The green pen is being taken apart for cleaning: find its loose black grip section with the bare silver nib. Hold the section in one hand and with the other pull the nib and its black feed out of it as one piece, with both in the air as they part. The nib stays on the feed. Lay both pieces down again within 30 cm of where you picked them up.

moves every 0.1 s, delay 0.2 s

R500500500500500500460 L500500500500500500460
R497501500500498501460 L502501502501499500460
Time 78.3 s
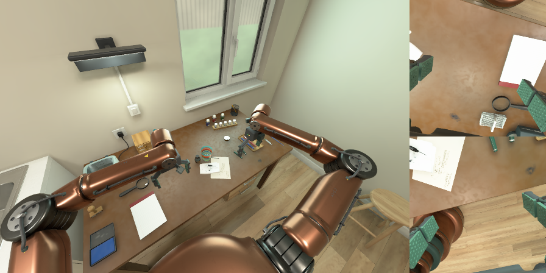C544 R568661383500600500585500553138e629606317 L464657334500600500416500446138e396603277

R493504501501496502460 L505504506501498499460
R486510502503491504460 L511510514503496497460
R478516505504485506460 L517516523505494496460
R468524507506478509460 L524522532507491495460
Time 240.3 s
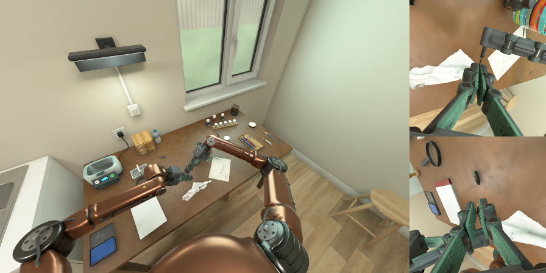C544 R475695370439569461558572537005e589653345 L478694355554577534565436541001e383633266

hold
hold
hold
hold
hold
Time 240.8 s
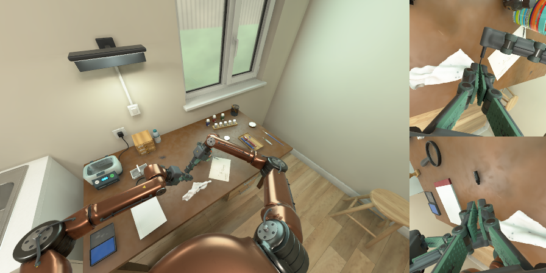C544 R475695370439569461558572537004e589653345 L478694355554577534565436541001e383633266

hold
L499500499500500500510
L499500499500500500508
R500499500
R500499500
L500499500
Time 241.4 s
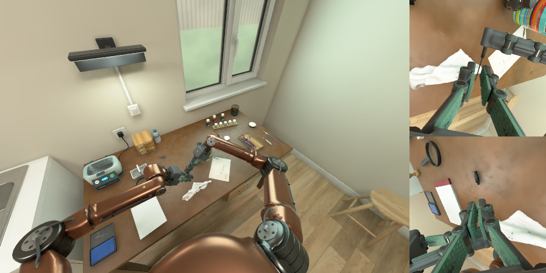C544 R475695370439569461558572537004e589653345 L478694355554577534565436541014e383633266

L500498500
L498496499
L496494497
L493491495500500500503
L490487493
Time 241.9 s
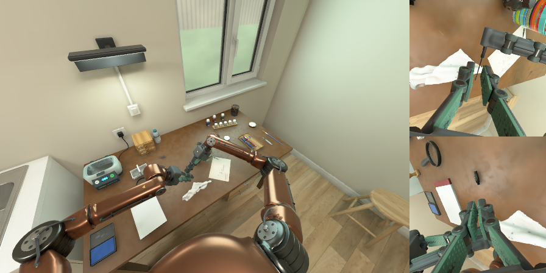C544 R475695370439569461558572537004e589653345 L478694355554577534565436541014e382632266

L486487495498500503500
L481492500495499508500
L476501507491499514507
L472510512487498519500
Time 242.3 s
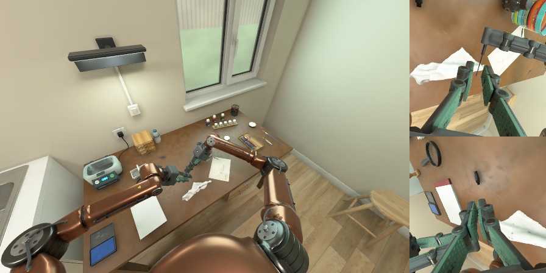C544 R475695370439569461558572537004e589653345 L474689353553578533566438542017e380628264

L469516515484497523500
L468517516483497525500
L468517516484497525500
L469517516484497524500
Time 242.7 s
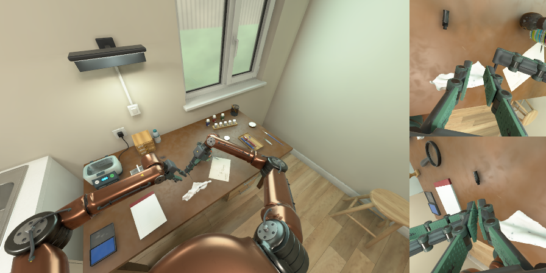C544 R475695370439569461558572538004e589653345 L463693358532592521576462552024e391619275

L474518513487497521500e549494529
L482519509491498515500e539500521
L489521505495499509500e524505511
L495523502
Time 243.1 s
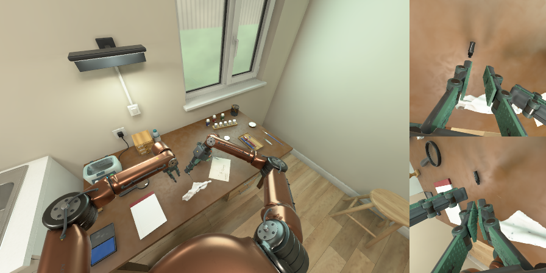C544 R475695370439569461558572537004e589652345 L453699363505600503581494559024e408616285

L498522500
L500517499
L500510500
hold
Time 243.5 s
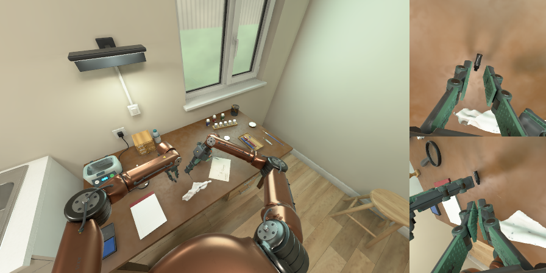C544 R475695370439569461558572537004e589652345 L451707364500600499580500560024e411620287

hold
hold
hold
L499505499500499500497
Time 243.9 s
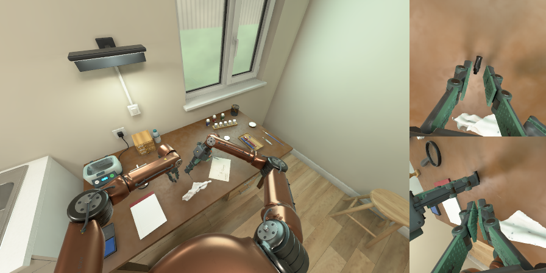C544 R475695370439569461558572537004e589652345 L451709364500600500580500560024e411621287

L499511499500499500497
L500515499500499500500
L500513500
L500509500
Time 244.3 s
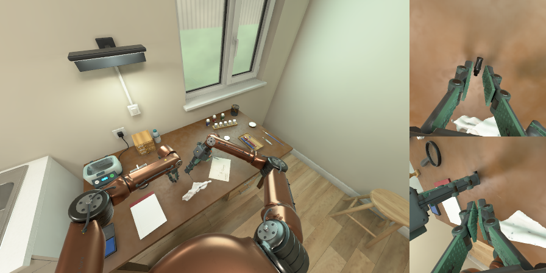C544 R475695370439569461558572537004e589652345 L451712364500600499580500560021e411622287

L500506500
hold
L500501500500500500479
hold
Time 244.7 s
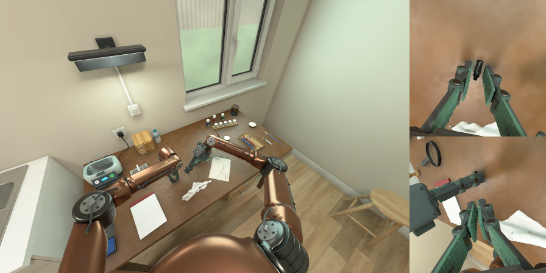C544 R475695370439569461558572538004e589652345 L451715364500600500580500560021e412625287

hold
hold
hold
hold
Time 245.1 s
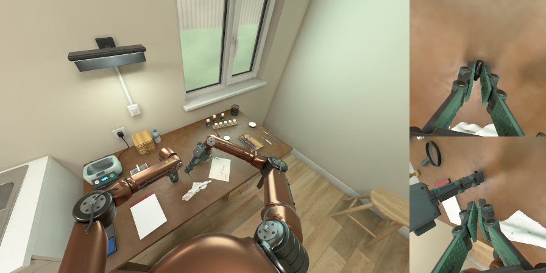C544 R475695370439569461558572537004e589652345 L451715364500600500580500560012e412625287

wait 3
L500496498
L500491496
L501483492501500500500
L502477489501500499500
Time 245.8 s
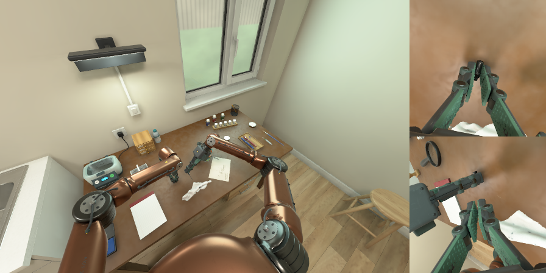C544 R475695370439569461558572537004e589652345 L451714363500600500580500560012e412624286

L508474484503500495500e475481489
L515474481506501491500
L524478477511502485500
L532481474514503480500
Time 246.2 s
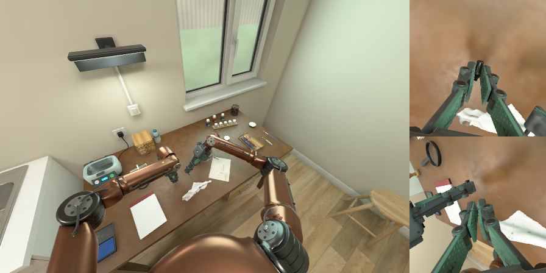C544 R475695370439569461558572537004e589652345 L453706358504600504580494560012e403618282

L536482471516503477500
L538482470517503476500
L538482471517503476500
L537484474516503477500e468529464
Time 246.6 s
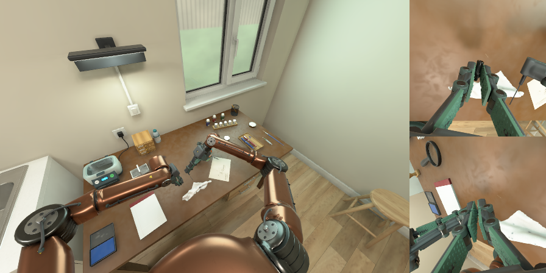C544 R475695370439569461558572537004e589652345 L466699349529593523576463553012e386621270

L534487483513503482500
L530492492509502487500
L525498503505501492500
L520501509
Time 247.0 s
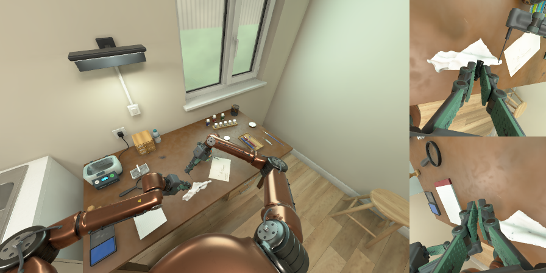C544 R475695370439569461558572538004e589652345 L478694342549579536567439543012e378630261

L514502511
L509501508
L505501504
hold
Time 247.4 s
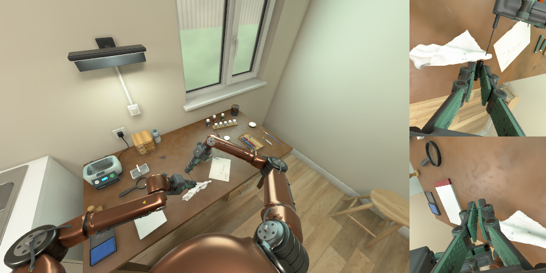C544 R475695370439569461558572537004e589652345 L484695345552577537564436541012e381633264

hold
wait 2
L501499500501500501500
L501499500502500501500
L502499500
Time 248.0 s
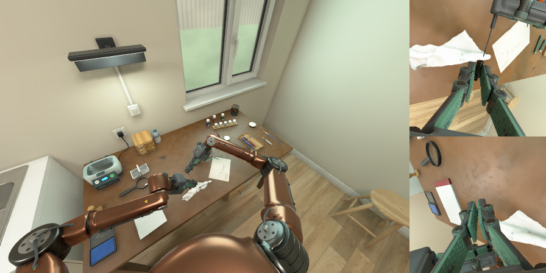C544 R475695370439569461558572537004e589652345 L484695346552577538564436541012e381634264

L501500500
L499500502
L497500505
L496499506
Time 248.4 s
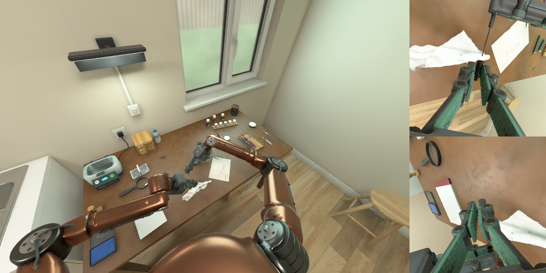C544 R475695370439569461558572537004e589652345 L485695346552576539565436540012e382634264

L495499507
L495499507
L495500507
L496499505
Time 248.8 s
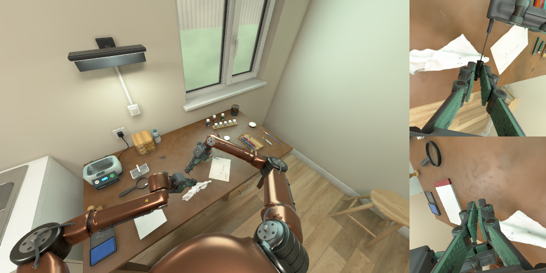C544 R475695370439569461558572537004e589652345 L484695348552576539565436540012e382633264

L497500504
hold
hold
L500499500
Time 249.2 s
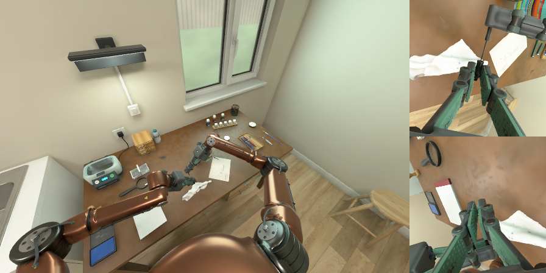C544 R475695370439569461558572537004e589652345 L482695350552576539565436540012e382633265

hold
hold
hold
hold
L499499501
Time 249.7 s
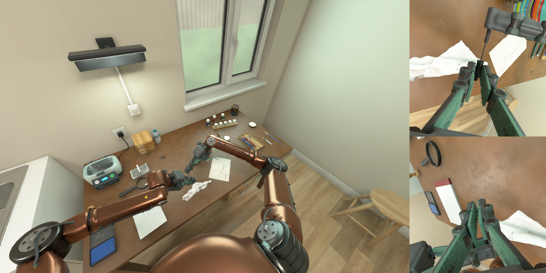C544 R475695370439569461558572537004e589652345 L482694350552576539565436540012e382633265

L498499502
L498499503
L498500503
hold
hold
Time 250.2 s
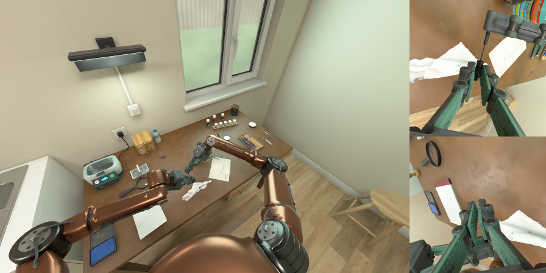C544 R475695370439569461558572537004e589652345 L481694351552576539565436540012e382632265

hold
L499500500
L498500501
L498500503
L498499503
hold
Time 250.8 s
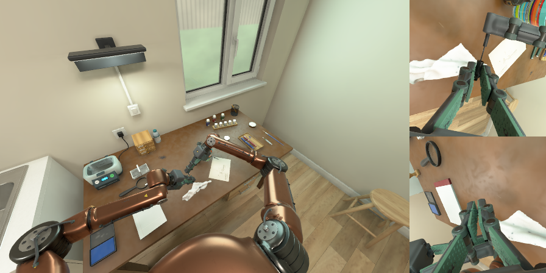C544 R475695370439569461558572537004e589652345 L481694352552576539565436540012e382632265

hold
hold
L499500501
hold
L498500502
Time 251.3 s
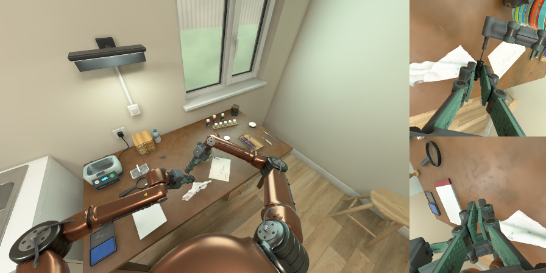C544 R475695370439569461558572537004e589652345 L481694353552576539565436540012e382632265

L498499502
hold
hold
L500500500
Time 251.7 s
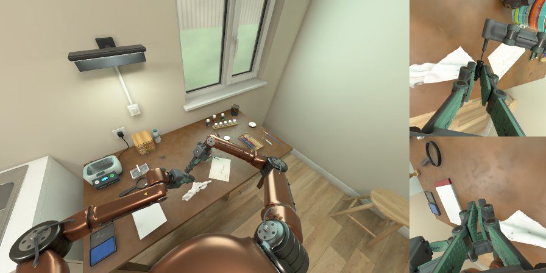C544 R475695370439569461558572537004e589652345 L480694353552576539565436540012e382631266

hold
hold
L499500501
L499500502
L498499502
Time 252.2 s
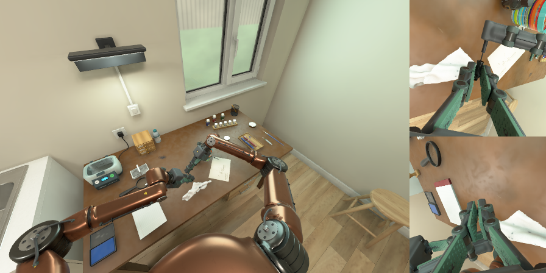C544 R475695370439569461558572537005e589652345 L480694354552576539565436540012e382632266

L499499502
hold
L499500501
hold
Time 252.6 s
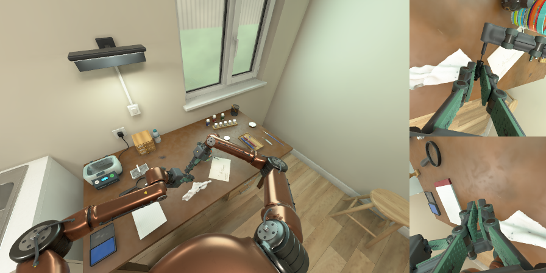C544 R475695370439569461558572537005e589652345 L479694355552576539565436540012e382631266

hold
hold
L499499501
L499499502
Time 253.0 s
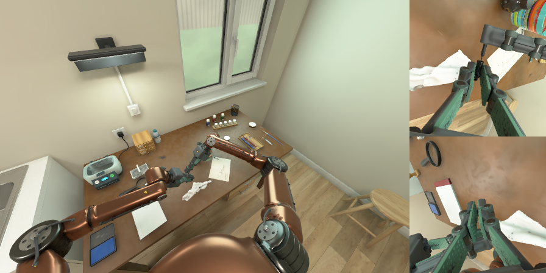C544 R475695370439569461558572537005e589652345 L479694355552576539565436540012e382631266

L498499503
L498500503
hold
L499500501
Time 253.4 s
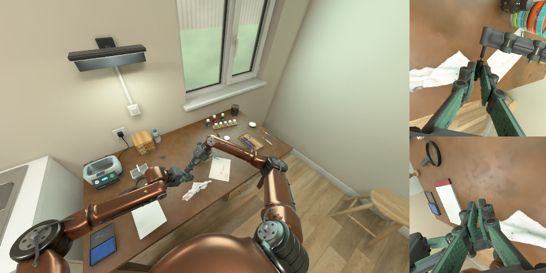C544 R475695370439569461558572537005e589652345 L478694356552576539565436540012e383631266

hold
hold
L499499501
L499499502
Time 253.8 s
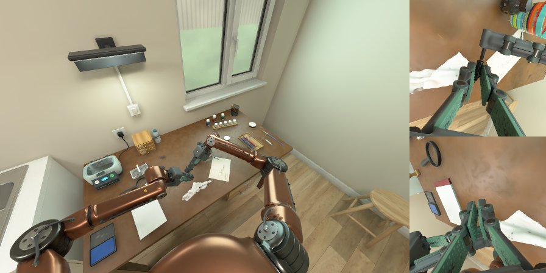C544 R475695370439569461558572537004e589652345 L478694356552576539565436540012e383631266

L498499503
L498500502
hold
hold
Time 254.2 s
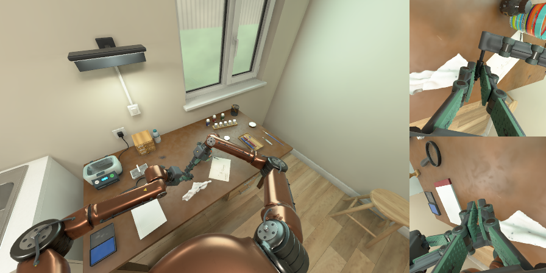C544 R475695370439569461558572537004e589652345 L478694357552576539565436540012e383631266

hold
L499499501
hold
L498499502
L498499503
hold
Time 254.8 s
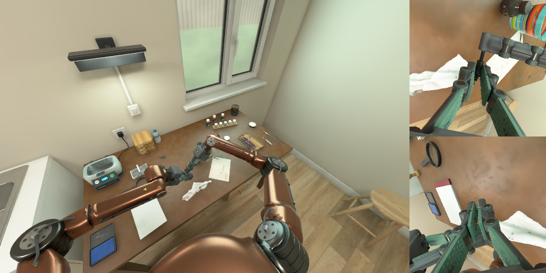C544 R475695370439569462558572537004e589652345 L478694357552576539565435540012e383631266

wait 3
L498500502
hold
L497499503
hold
hold
